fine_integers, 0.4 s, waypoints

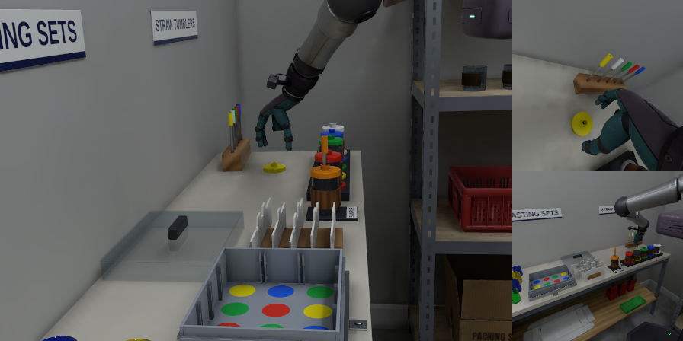R 572 -220 71, -1 1 -100, 80 -60 -1, 76, tips 15 1 125, 24 92 126, 6 92 125, -10 40 66, -22 39 59. Base. Camera 373 1251 385, 16 -95 -25, -99 -16 -5
57218,-22007,7150,-27982,-14011,48,7619,1533,118,12452,2370,9244,12560,604,9230,12515,-956,4022,6573,-2162,3913,5892,0,0,0

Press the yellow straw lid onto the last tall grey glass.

57782,-22271,4130,-28002,-14057,-22,7625,1548,92,12475,2363,9224,12562,608,9209,12515,-959,3961,6530,-2168,3917,5887,-4,-31,-1
